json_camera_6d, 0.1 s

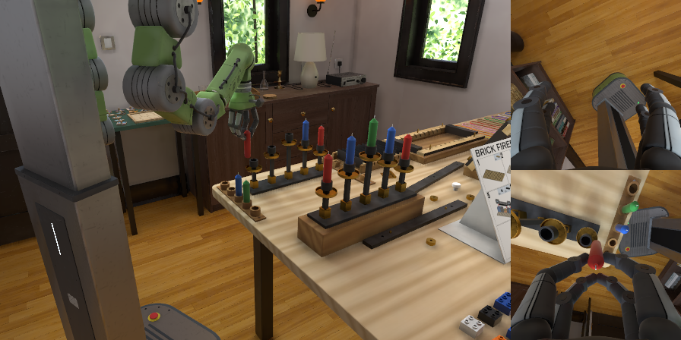R -41 -121 1255, 1 92 40, -67 31 -68, 15, tips 18 -15 146, 18 16 145, -18 6 146, -18 -4 146. L -696 -41 1391, 2 92 39, 99 -8 13, 126, tips 18 74 147, 18 -74 147, -18 -74 147, -18 74 147. Base. Camera 599, -2 -92 -40
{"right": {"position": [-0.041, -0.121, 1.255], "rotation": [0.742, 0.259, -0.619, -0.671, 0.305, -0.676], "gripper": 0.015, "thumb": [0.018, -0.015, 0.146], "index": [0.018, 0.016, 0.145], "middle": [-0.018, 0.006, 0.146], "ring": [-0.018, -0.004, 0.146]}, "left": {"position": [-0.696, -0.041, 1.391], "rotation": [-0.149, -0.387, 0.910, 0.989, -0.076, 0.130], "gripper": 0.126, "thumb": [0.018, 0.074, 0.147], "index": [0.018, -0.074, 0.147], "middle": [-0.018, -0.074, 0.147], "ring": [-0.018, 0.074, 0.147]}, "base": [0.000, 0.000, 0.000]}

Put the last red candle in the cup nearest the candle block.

{"right": {"position": [-0.022, -0.127, 1.264], "rotation": [0.711, 0.268, -0.650, -0.702, 0.300, -0.645], "gripper": 0.001, "thumb": [0.018, 0.003, 0.137], "index": [0.018, -0.010, 0.132], "middle": [-0.018, -0.022, 0.129], "ring": [-0.018, 0.024, 0.128]}, "left": {"position": [-0.696, -0.041, 1.391], "rotation": [-0.149, -0.388, 0.909, 0.989, -0.075, 0.130], "gripper": 0.126, "thumb": [0.018, 0.074, 0.147], "index": [0.018, -0.074, 0.147], "middle": [-0.018, -0.074, 0.147], "ring": [-0.018, 0.074, 0.147]}, "base": [0.000, 0.000, 0.000]}
